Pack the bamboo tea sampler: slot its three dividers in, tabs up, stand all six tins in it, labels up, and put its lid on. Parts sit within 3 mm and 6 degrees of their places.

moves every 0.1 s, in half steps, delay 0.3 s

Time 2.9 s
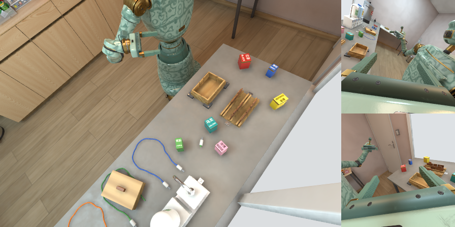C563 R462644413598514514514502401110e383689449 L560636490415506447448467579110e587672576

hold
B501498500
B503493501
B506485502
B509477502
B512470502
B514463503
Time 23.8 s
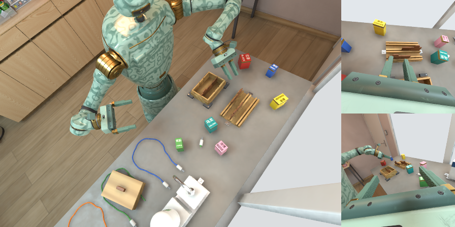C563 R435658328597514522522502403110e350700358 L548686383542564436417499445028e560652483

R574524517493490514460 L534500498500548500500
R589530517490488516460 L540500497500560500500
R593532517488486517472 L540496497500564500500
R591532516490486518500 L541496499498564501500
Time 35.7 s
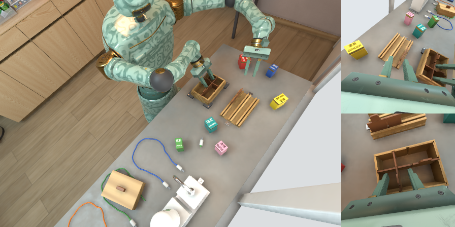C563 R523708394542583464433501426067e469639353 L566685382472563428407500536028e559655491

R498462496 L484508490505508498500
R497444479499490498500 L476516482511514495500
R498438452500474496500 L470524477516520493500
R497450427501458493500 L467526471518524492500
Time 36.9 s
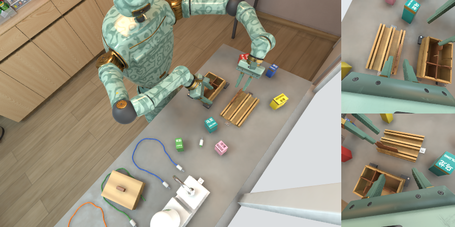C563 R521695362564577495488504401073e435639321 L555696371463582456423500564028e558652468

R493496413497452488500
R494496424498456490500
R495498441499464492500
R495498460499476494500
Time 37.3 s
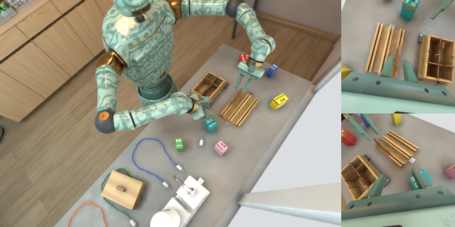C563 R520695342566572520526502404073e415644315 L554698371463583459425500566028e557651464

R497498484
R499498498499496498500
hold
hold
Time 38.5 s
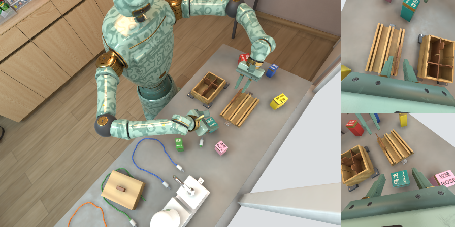C563 R519695331564569534547499412073e412650314 L554698371463583459425500566028e557651464

L498532501
L498526501
L498524501
L498524501
L500524500
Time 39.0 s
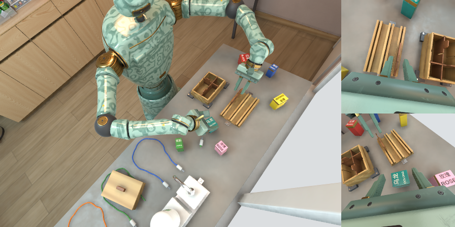C563 R519695331564569534547499412073e412650314 L554702371464584459425500566028e557653464

L501520502
L499512503
hold
hold
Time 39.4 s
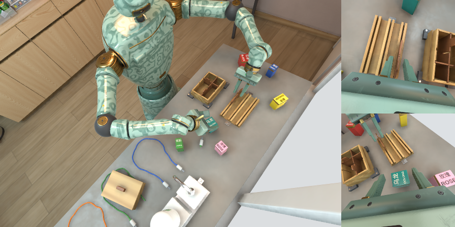C563 R519695331564569534547499412073e412650314 L554708370464584459425500566028e557656464

hold
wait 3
L500498500500500500472
hold
hold
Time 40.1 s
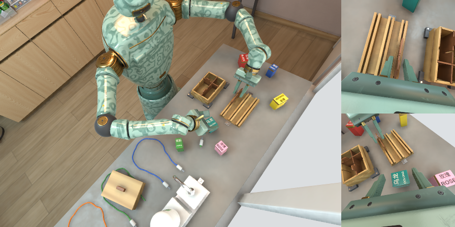C563 R519695331564569534547499412073e412650314 L554709371464584459425500566028e557657464

hold
L498484501
L498458501500498500500
L488432503500488500500
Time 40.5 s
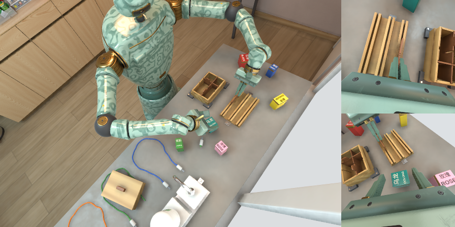C563 R519695331564569534547499412073e412650314 L554709371464584459425500566003e557657464

L471416509500468500500
L456426515500450500500
L444456521500438500500e507464554
L437484522501430502500e504470542
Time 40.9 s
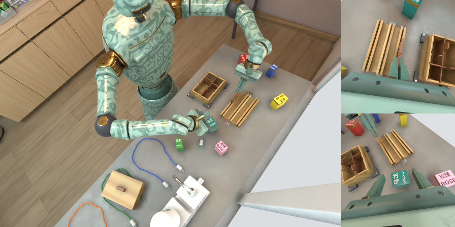C563 R519695331564569534547499412073e412650314 L553699371467584457421500561003e558653465

L434496524501426502500
L433498526501426502500
L433498526499428503500
L435498527499428503500
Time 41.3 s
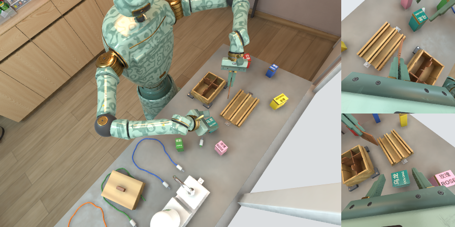C563 R519695331564569534548499412073e412650314 L541691375490584447402500520003e559645475

L435498527501426502500
L438498528500426500500
L438498528500428500500
L448504526501442502500
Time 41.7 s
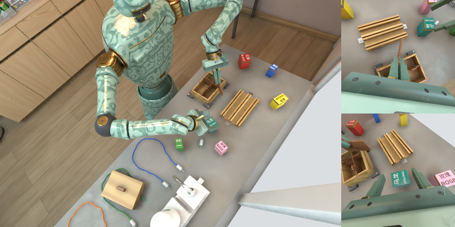C563 R519695331564569534547499412073e412650314 L528692381516584448405499469003e558641472

L463516519503460501500
L479520512502478499500
L491512504500490500500
hold
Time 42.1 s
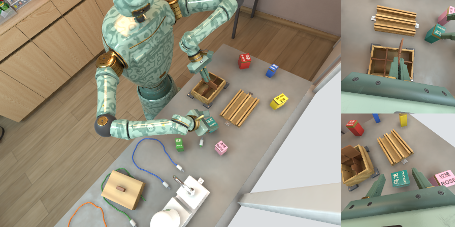C563 R519695331564569534547499412073e412650314 L516692386537584461428499430003e552634454

hold
hold
hold
hold
hold
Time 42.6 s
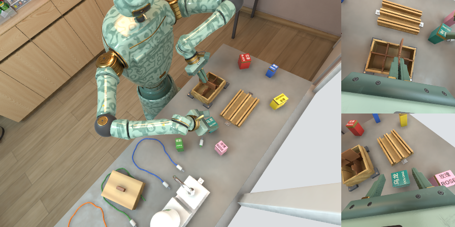C563 R519695331564569534547499412073e412650314 L515695387540584464434499425003e550634449

L500508504
L501518506
L500520504500498500500
L499518503
L498518501
L498516501
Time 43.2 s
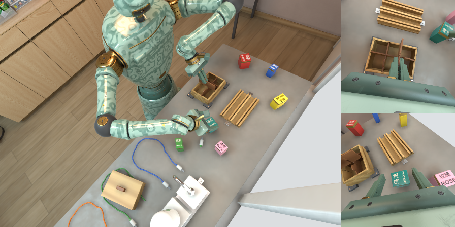C563 R519695331564569534547499412073e412650314 L515697388540584464434499425003e551635449

hold
hold
hold
hold
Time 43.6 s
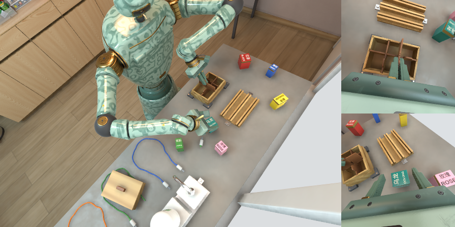C563 R519695331564569534547499412073e412650314 L515701388540584464434499425003e551638448

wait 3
R501512502500500500503 L499514503e498500496
R503524501498498501500 L498528501e497500493
R503530501 L500536500e496500491
R501526502499498498500 L500532500e496504491
R499524503 L499526503
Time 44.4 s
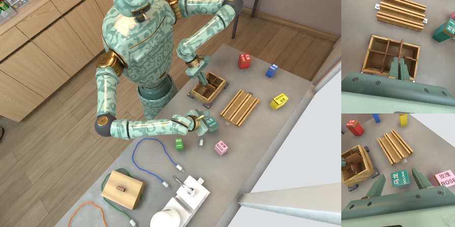C563 R519695331564569534547499412073e412651314 L515702388540584464434499425003e550638448

R500518500 L498518501
R500508500 L498508501
hold
R498500501 L499502503
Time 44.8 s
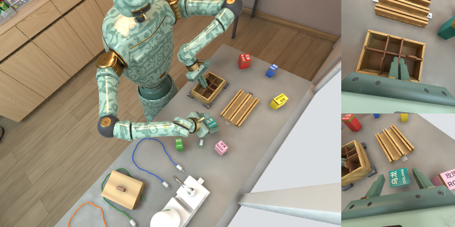C563 R519702331563569534549499413076e413654314 L515709388540584464434499425003e550639446

hold
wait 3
R500498500500500500469 L498502501502500499534
hold
hold
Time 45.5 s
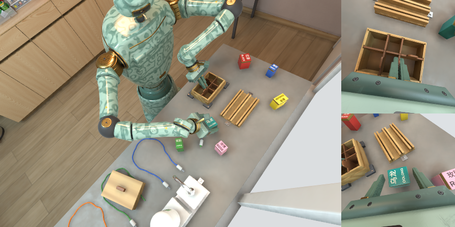C563 R519703331563569534549499413076e413654314 L515709388540584464434499425003e550640446

L501498502
L501484502
R499498503500500500492 L500462500
R499486503 L507438497498502501500
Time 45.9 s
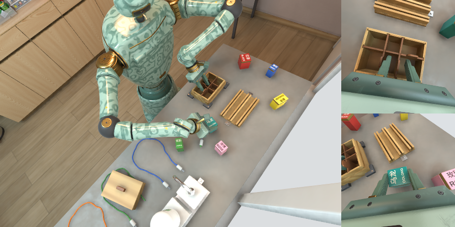C563 R520703331563569534549499413051e413654314 L515710388540584465434500425037e549640445

R500462504 L524418489497506499500
R502438523500498500500e500462500 L548426480497512499500
R504428553500492500500 L575454468497518497500
R508440580500488500500 L596482469496522495500
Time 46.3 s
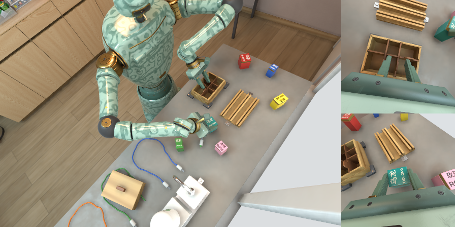C563 R519701331563569534549499413051e413654314 L516701387540584464433499425037e550636448

R510462599500486500500 L605498479495524494500
R509476612500484500500 L608504495493524494500
R508482615500484500500 L607506513493526494500
R508484615500484500500 L602506531493526494500
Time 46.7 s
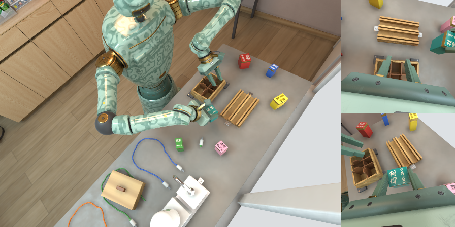C563 R521689343561569538554499416051e414646314 L532692381536583457424499435037e554633460

R510484614502484499500 L597506544493526494500e506524605
R508482615502484499500e556476521 L590504553492526497500
R508482613502484499500 L584504563492528497500
R507484611500484500500 L575506573492530497500
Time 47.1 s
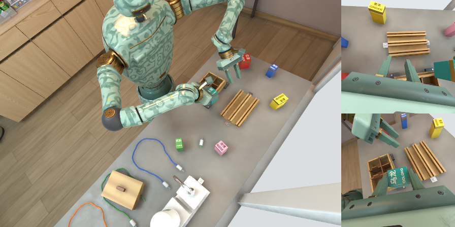C563 R523685367557570544563498422051e423643316 L554694384530579447413499450037e559640480

R508484609500486500500 L564504583492532497500
R507492592500488500500 L543504590490532498500
R504508562502492499500 L517504595490532498500
R502514532502496499500 L500502586492530497500
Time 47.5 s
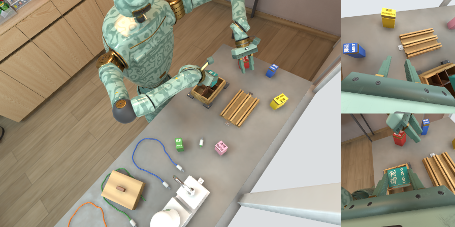C563 R524683391551570550571499430051e435638322 L571695398519575437405499469037e557645502

R499508512 L490500566495524498500
L488500541496516500500
hold
hold
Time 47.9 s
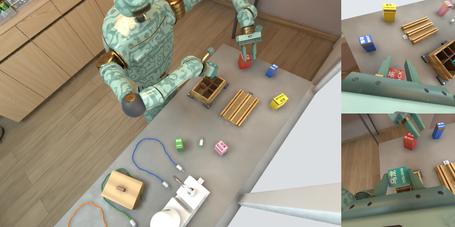C563 R525684402549569553575499433051e444637326 L575695416506570429400499490037e549649522

L497500499
L498500501
hold
hold
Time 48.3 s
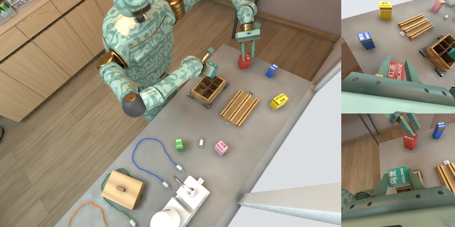C563 R525684402549569553574499433051e444638327 L574695420503569428400499495037e546650527

hold
R498506501500498500500 L498500501500500500539
R496514502
R498518501 L498510501
R499518503 L498520501
R499524503 L498528501
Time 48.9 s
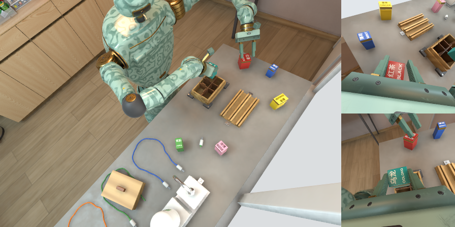C563 R525685402548569554575499434051e444638327 L573696420503569428400499495064e546650527

R498532501 L498528501499498498500
R497536499 L498524501
R498538501 L498516501
R500538500 L500510500
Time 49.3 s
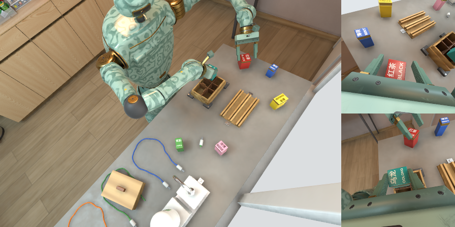C563 R525690403548569554575499434051e444640327 L573700420503569428400499495076e546651527

R500538500
R498530501
R498518501
R498508501
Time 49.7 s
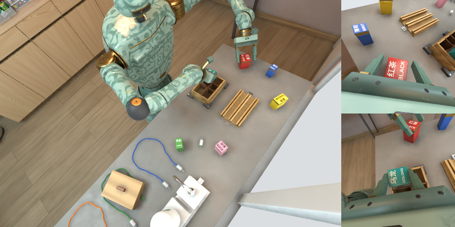C563 R526698402548569554575499434051e445645326 L573704420504569428400500494076e546652526

hold
hold
L498498501
hold
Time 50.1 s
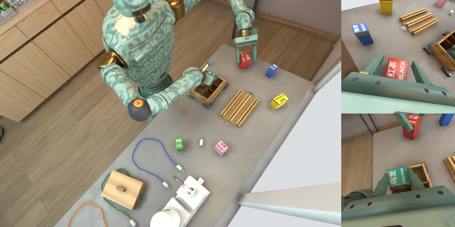C563 R526702402548569554575499434051e446648327 L573704420504569428400500494076e546652526

hold
hold
R500500500499500498516 L500498500500500500469
hold
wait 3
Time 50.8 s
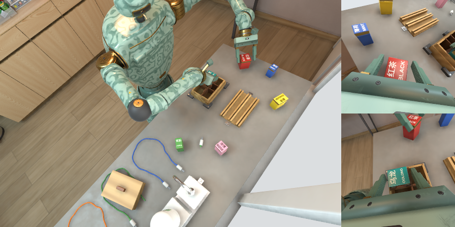C563 R526702402549569553575498434067e446648327 L573703420504569428400500494059e546652526

L498500501500500500492
R498486496 L498484501
R499462492 L497460499
R498452468498502501500 L485432491500504500500
R500462432499504503500 L464416479500512500500e506476493
R502478403499506503500 L440422464500520500500
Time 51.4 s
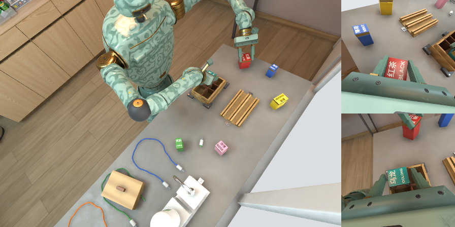C563 R526700402549569553575498434067e446647326 L573702420504569428400500494052e546652527

R502492389499506503500 L418442450500526500500
R503500386496506502500 L404466443500530500500
R503502386496508502500 L398478441498532501500
R502500385496508502500e466502487 L396484440498532501500
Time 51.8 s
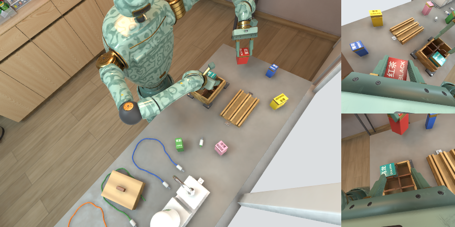C563 R526693387549570551573499432067e438644322 L564686415497569428400500504052e547648525

R501502385497508503500 L396484440500532500500
R501502387496508502500 L396484440500534500500
R501502387496508502500 L397486442499534503500
R503500386496506502500 L397486442499532503500e519482412
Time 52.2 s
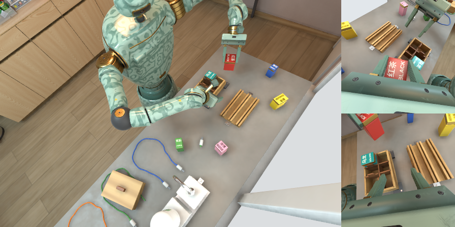C563 R526693362551572547569499428067e430647318 L543682402481569431404500526052e552645515

R503500386497506503500 L397484443498532501500e513480404
R501502387497508503500 L400488444497532499500e508484402
R501502387495508502500 L403496445498530501500
R503500386495508502500 L424512458500524500500
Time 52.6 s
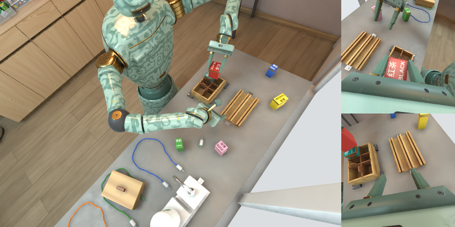C563 R527694339551574544566499425067e426648317 L522679390464569437413499549052e557641497

R503500391496508502500 L456532476500514500500
R503500406496506502500 L483534492
R503500428496504502500 L496518500
R502498455496504502500
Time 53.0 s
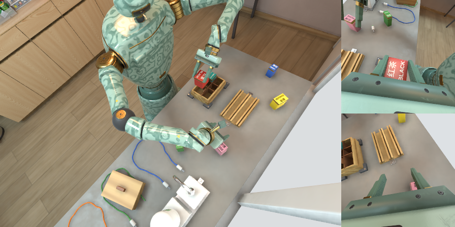C563 R527694315552575540562499421067e430649318 L504680380453570446424499565052e559639478

R500498480 L501498502500500500500
hold
R500500500
hold
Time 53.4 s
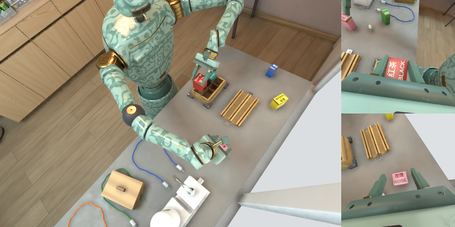C563 R528694302553576537559498420067e439650322 L503684379452569446424499565052e559641475

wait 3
R499512503 L499508503
R498526505502500499500 L497516503
R498532505 L499520503
R499528503502498499500 L499518503
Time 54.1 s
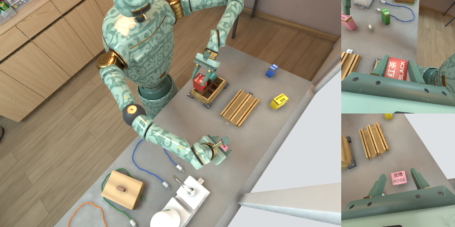C563 R528694301553577537559498419067e440650323 L503684379452569446424499566052e559642475

R499526503 L498522501
R499520503 L498530501
R498512501 L498538501
L499542503
